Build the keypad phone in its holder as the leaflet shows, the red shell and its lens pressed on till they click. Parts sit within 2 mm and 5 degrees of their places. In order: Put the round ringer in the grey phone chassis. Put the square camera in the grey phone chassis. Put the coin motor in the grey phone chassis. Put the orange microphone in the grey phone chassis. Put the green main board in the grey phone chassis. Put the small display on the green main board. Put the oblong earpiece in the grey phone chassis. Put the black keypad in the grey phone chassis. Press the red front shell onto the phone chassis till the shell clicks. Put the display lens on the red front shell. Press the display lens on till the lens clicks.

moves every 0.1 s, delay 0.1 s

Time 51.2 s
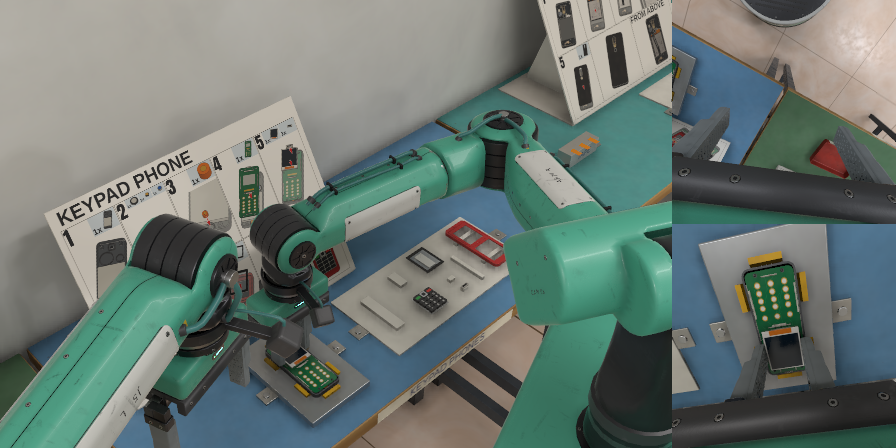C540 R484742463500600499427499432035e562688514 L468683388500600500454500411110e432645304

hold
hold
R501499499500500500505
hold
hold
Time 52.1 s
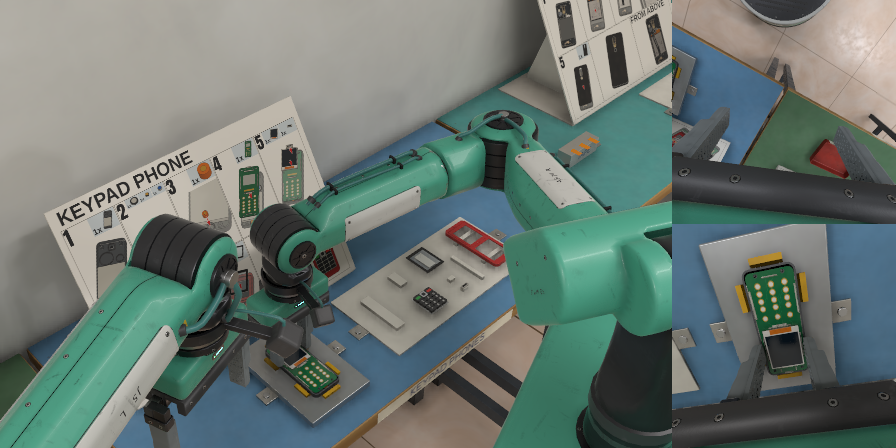C540 R485740463500600499427499432040e562687514 L468683388500600500454500411110e432645304

R522489512
R534489519500500500497e540490508
R543490525
R545492526
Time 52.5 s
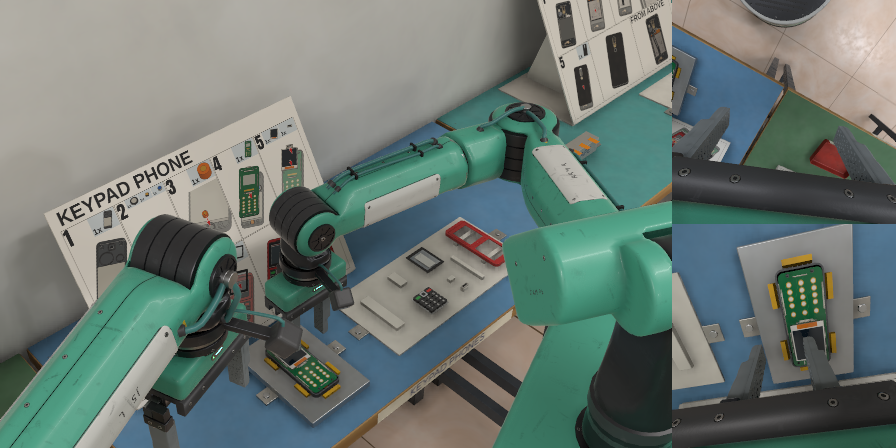C540 R495736469500600499427499432037e578683517 L468683388500600500454500411110e432645304

R546495526500500500497
R545496525
R545497525500500499497
R545499525
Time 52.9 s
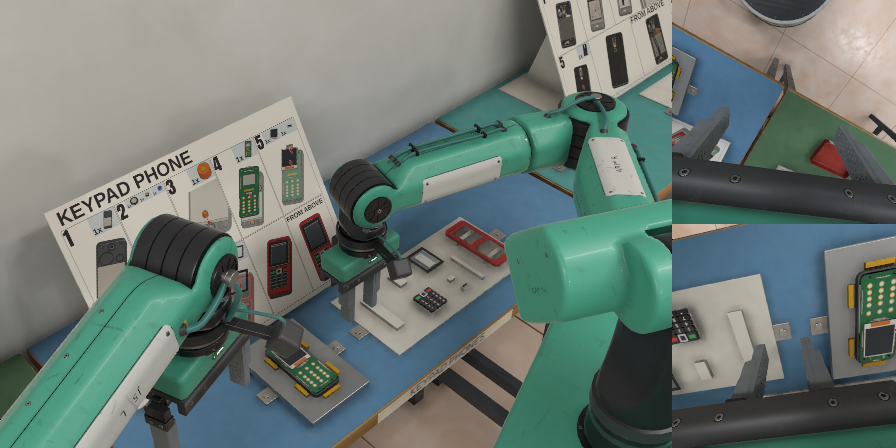C540 R514734480499600499427499432031e603681516 L468683388500600500454500411110e432645304

R545501526501500500497
R545503525
R545504525500500500497
R545507525500499499500
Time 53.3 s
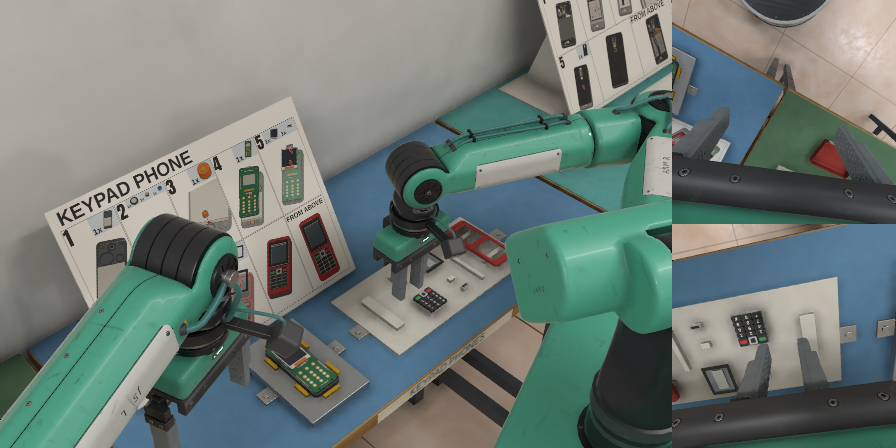C540 R532735491499600500427499432025e626677509 L468683388500600500454500411110e432645304

R541509523500499499497
R534510519e532493482
R524510513e521497487
R514508507
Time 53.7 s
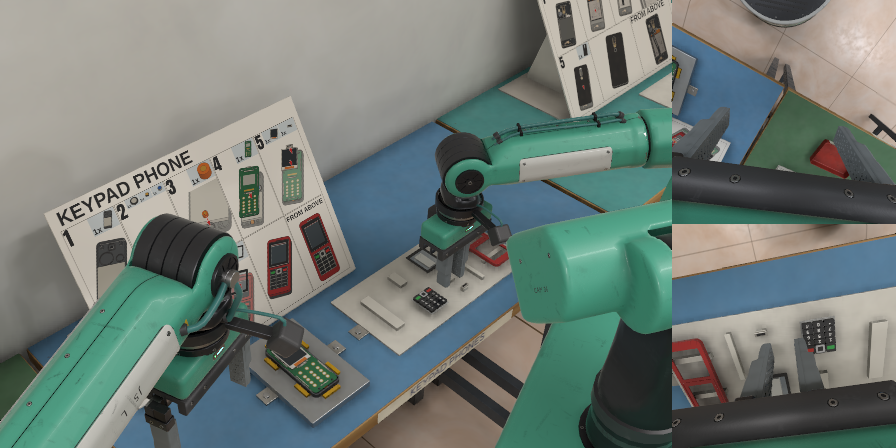C540 R548739500499600499427499431022e641673501 L468683388500600500454500411110e432645304

R506505503
hold
hold
R501500499
